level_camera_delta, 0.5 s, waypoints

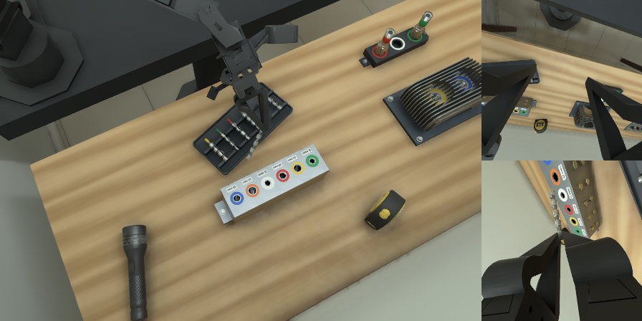R 43 598 284, 45 63 -63, -13 74 66, 3. L 93 538 546, 3 100 0, 89 -2 45, 66. Camera 747, 0 94 34, 100 -1 0

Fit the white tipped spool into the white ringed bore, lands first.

R509486447544580429497 L500500500500500500500
